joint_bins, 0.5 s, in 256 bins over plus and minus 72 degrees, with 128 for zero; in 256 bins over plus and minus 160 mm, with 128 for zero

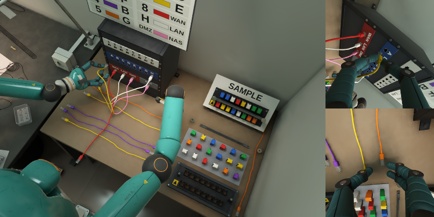R joints 79 33 -61 39 76 -84 22, 622 -241 59, -1 0 -100, 100 -3 -1, 31, tips 0 -24 145, 12 23 146, -12 23 147. L joints 66 55 -70 106 -6 -44 -56, 634 106 203, 91 -33 -25, 39 47 79, 12, tips 0 8 145, 12 -10 143, -12 -32 147. Torso joints 480. Base. Camera 162 -394 1171, 40 17 -90, 46 -89 3

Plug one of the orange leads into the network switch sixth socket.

128 128 128 127 128 128 128 63 128 128 128 128 128 128 128 128 128 131 124 128 118 130 133 127 0 128 128 128 128 128 128 128 128 128 128 128 128 128
